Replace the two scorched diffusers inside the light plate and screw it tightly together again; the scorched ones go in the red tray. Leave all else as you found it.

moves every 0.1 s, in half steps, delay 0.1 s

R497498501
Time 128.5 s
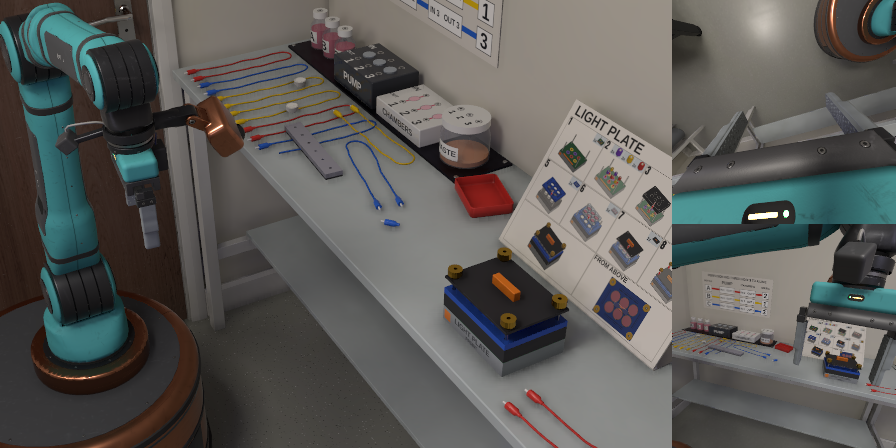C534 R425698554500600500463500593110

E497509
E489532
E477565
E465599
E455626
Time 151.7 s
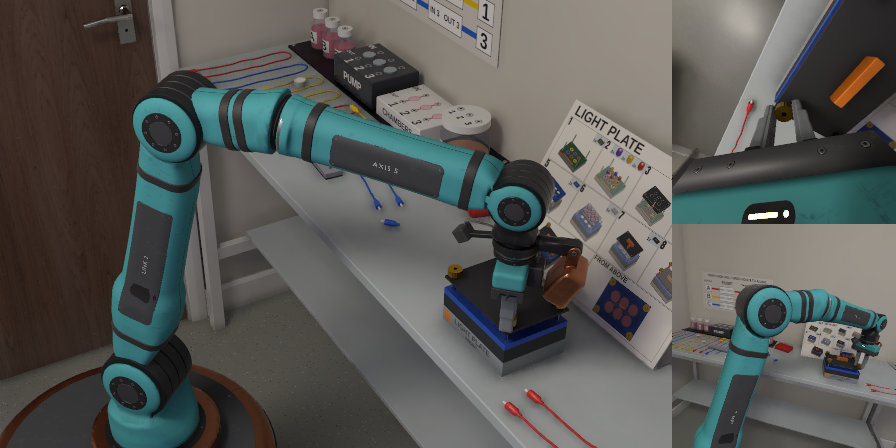C534 R561749556499600500520500598023

R500496502500372498500
R500496502502374498500
R501496503501374498500
R501496503501374498500
R500496503500374500500
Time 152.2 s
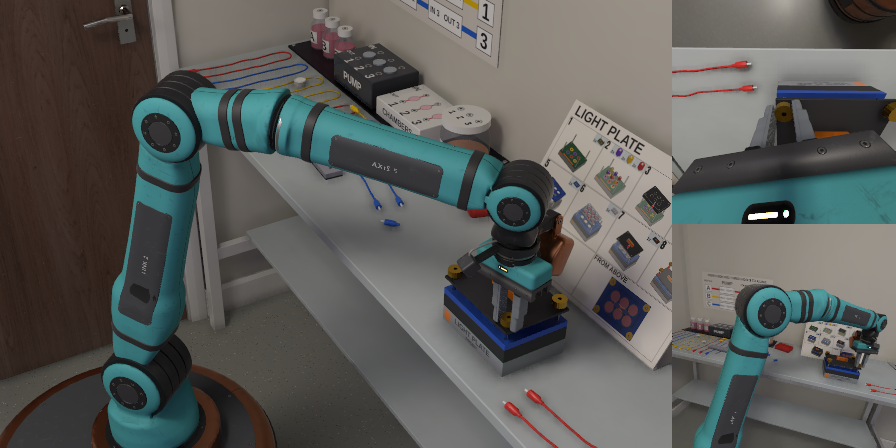C534 R561749556500600500427500568023

R500496503500374500500
R499496503500374500500
R499496504502374500500
R498496504502374500500
R499496504500374500500
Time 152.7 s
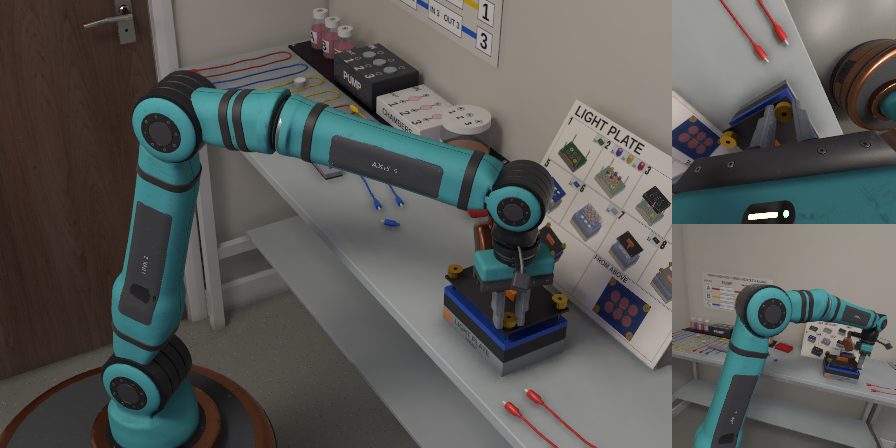C534 R561749556500600500401500483023

R499496504500374500500
R498496503500402500500
R497496503500446500500
R498496504500482500500
hold
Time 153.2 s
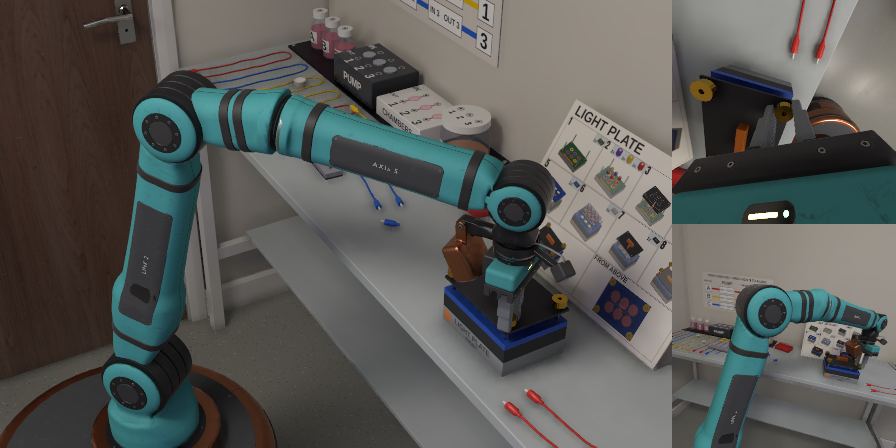C534 R561749556500600500448500415023

hold
R498496504500516500510
R498496504500534500500
R497496502500570500500
R497498500500600500500
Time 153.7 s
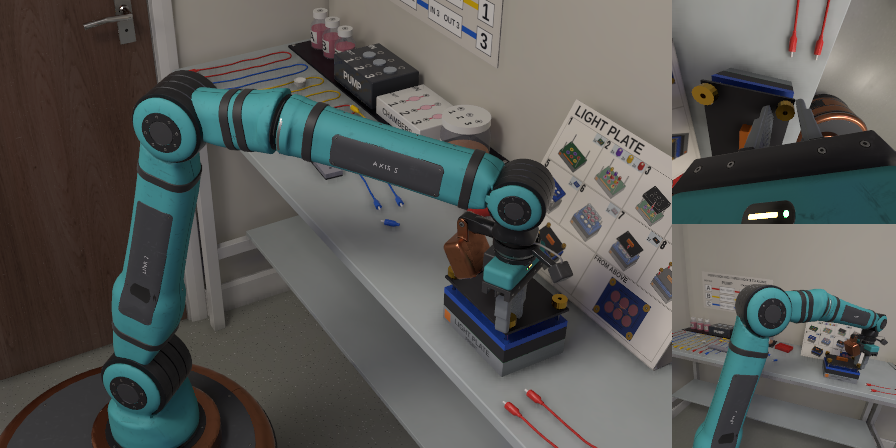C534 R561749556500600500441500419033

R497498500500620500500
R497498500500626500500
R497496501500626500500
R498496501500626500500
R498496502500626498500
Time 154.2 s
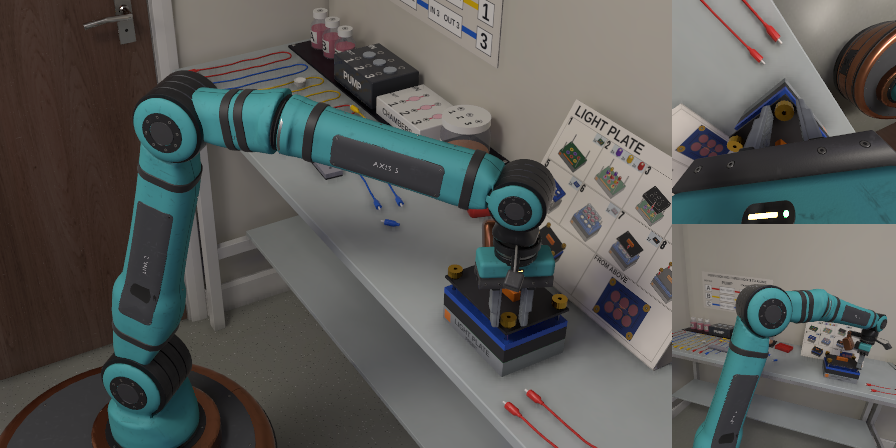C534 R561749556500600500400500497033

R498498500500626498500
R496498501499626498500
R497498499500626500500
R499496501500626500500
R497496501500626500500
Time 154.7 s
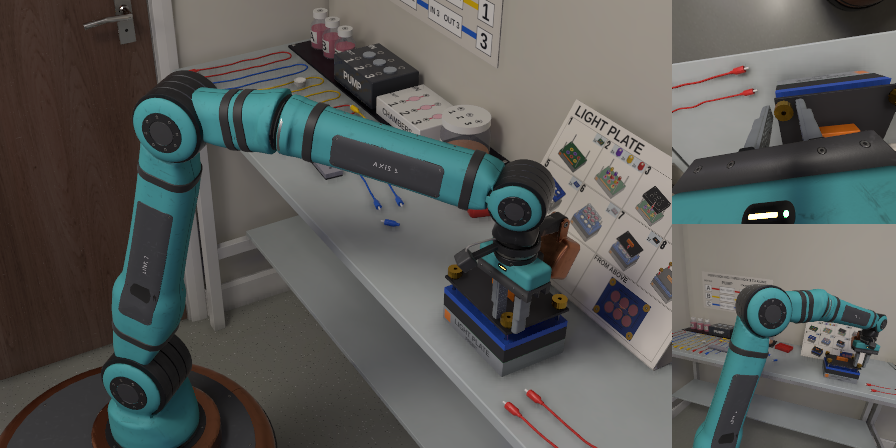C534 R561749556500600500454500589033

R497496501500626500500
R496496501500626500500
R498496502498626500500
R499498502498626499500
R498498501499626498500
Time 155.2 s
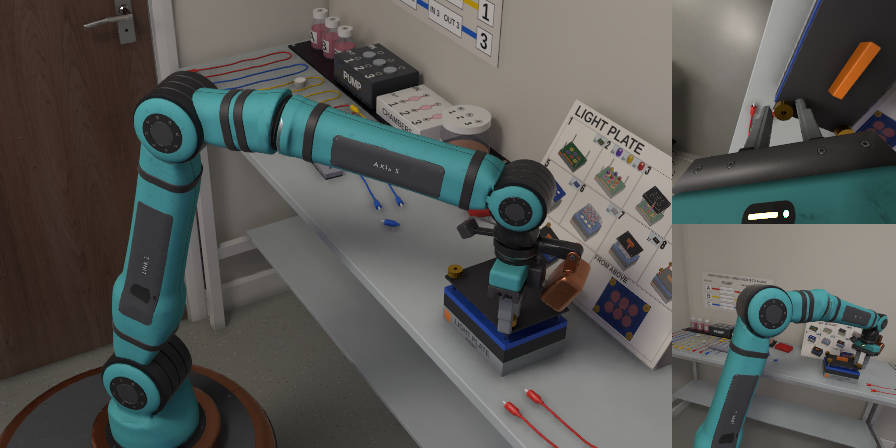C534 R561748556500600500551500586033

R496498501500626500500
R497496500500626500500
R499496502500626500500
R497496501500626500500
R498496502500626500500
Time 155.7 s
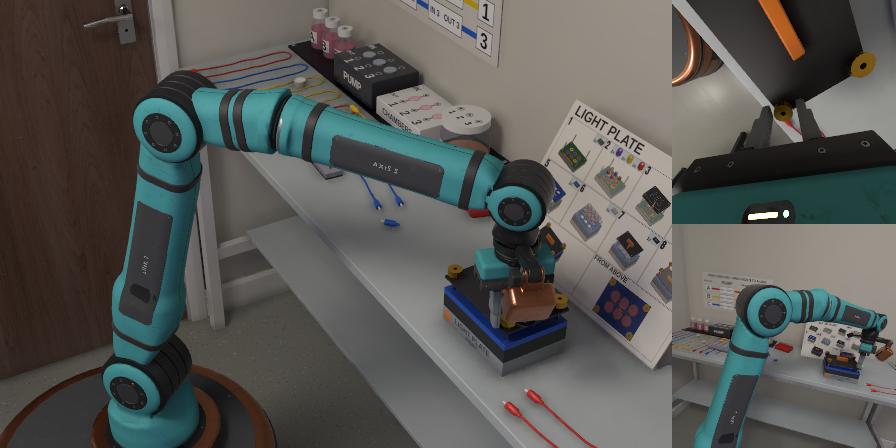C534 R562749556500600500600500502033

R498498502500626500500
R499498502500624500500
R496498502500590500500
R497496500500546500500
hold
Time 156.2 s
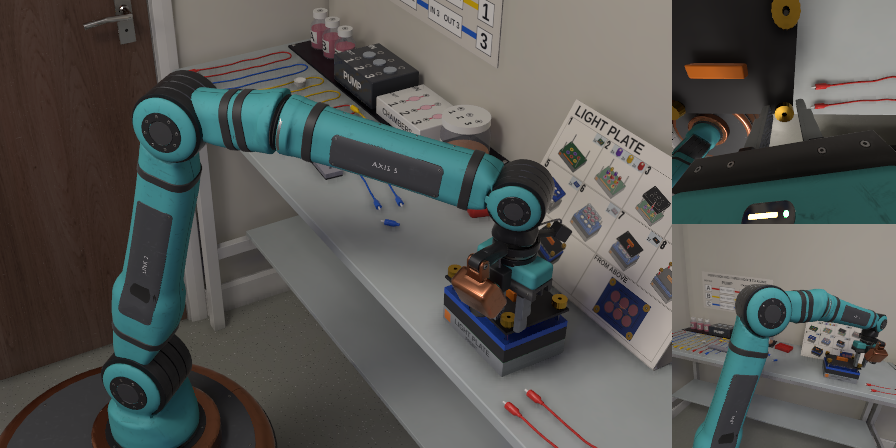C534 R561749556500600500564500423033

hold
hold
R496498502499486502467
R496498502499466502500
R499496502500430500500
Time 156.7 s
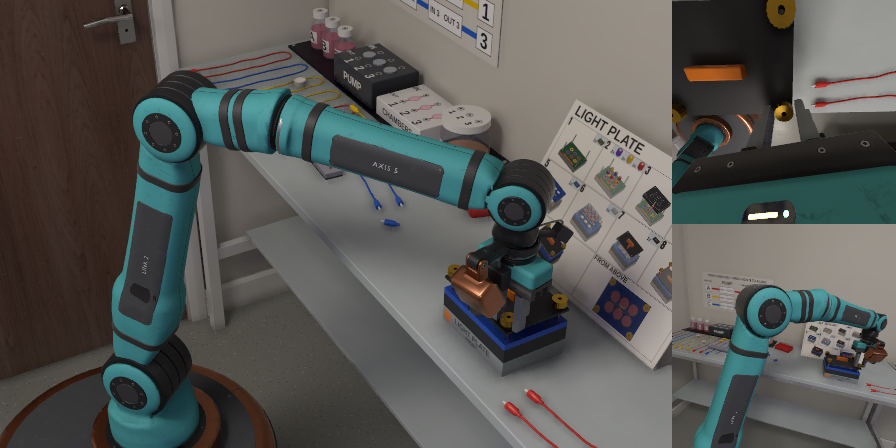C534 R561749556500600500566500425024

R499496501500400500500
R498496501500380500500
R498496501500374500500
R498496501500374500500
R498496500500374500500
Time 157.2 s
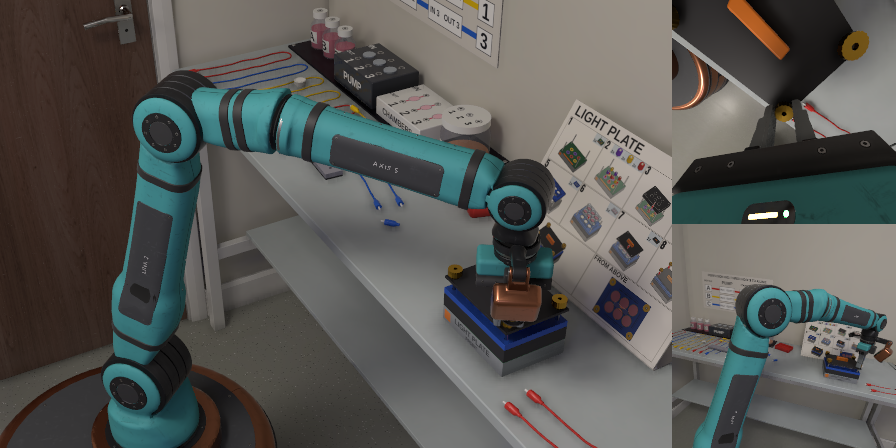C534 R561749556500600500600500499024

R498496500500374500500
R499496502500372500500
R499496502500372500500
R499496502500372500500
R500496500500374500500
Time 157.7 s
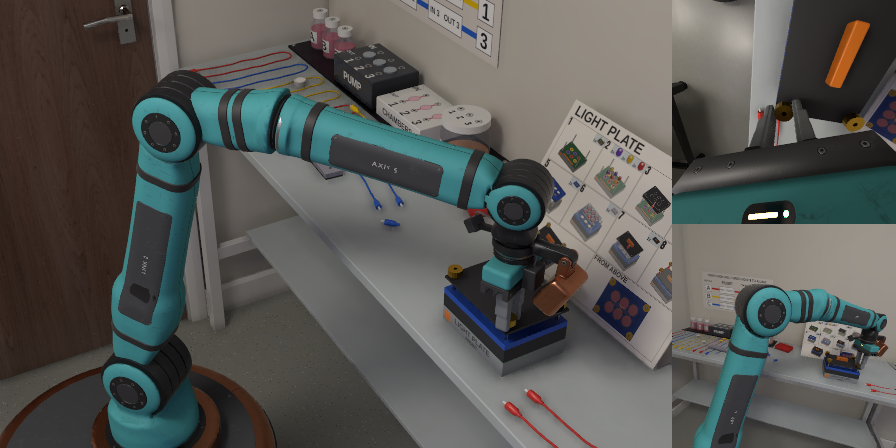C534 R561748556500600500553500585024

R500496500500374500500
R501496502500374500500
R500496502500374500500
R500496502500374498500
R499496502501372498500
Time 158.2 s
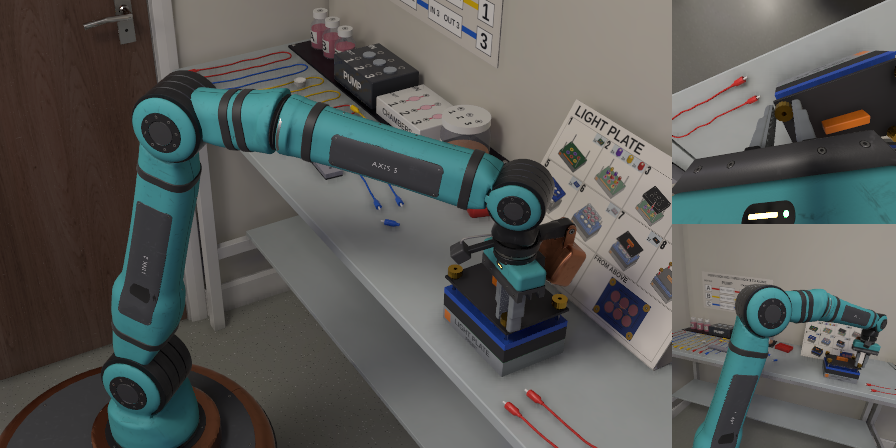C534 R561748556500600500456500590024

R501496503501372498500
R500496503500374500500
R499496503500374500500
R499496503502374499500
R498496502502372500500
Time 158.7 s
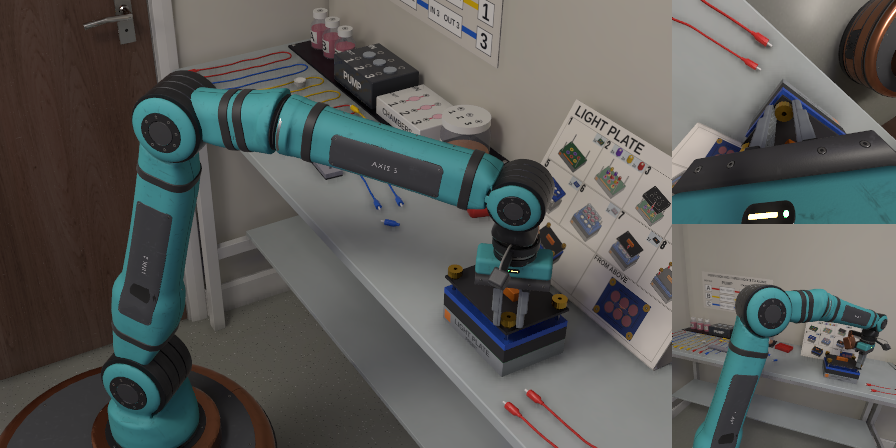C534 R561748556500600500400500510024

R498496504500372500500
R499496504500374500500
R498496504500376500500
R498496503500410500500
R497496503500454500500
